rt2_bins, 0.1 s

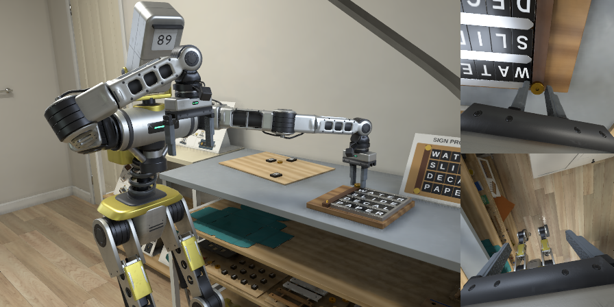R 386 -120 307, 0 0 -100, 0 -100 0, 110. L 482 577 48, 0 0 -100, -99 17 0, 32. Base. Camera 1120 -726 519, -68 69 -24, 72 70 -4

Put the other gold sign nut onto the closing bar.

0 128 128 128 128 128 128 0 128 128 134 128 128 128 181 128 128 128
